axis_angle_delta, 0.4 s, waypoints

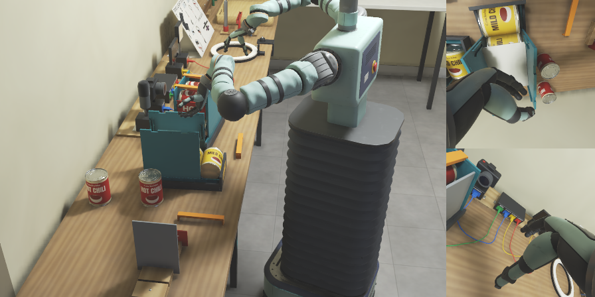R 528 -204 271, 0 0 -100, 100 0 0, 81, tips 13 -10 103, 18 89 104, 3 90 105. L 439 391 296, 51 84 -16, -8 23 97, 24, tips 12 -21 104, 18 -57 105, 3 -58 105. Base. Camera -451 1794 1177, 39 -75 -53, -89 -46 -1

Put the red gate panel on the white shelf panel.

right position: 0.0 0.0 0.0
left position: 2.7 2.8 -0.5; rotation: -0.33 -0.62 0.71 29.2; gripper: 2.4; thumb: 0.0 0.0 0.0; index: 0.0 0.0 0.0; middle: 0.0 0.0 0.0
base: 0.0 0.0 0.0
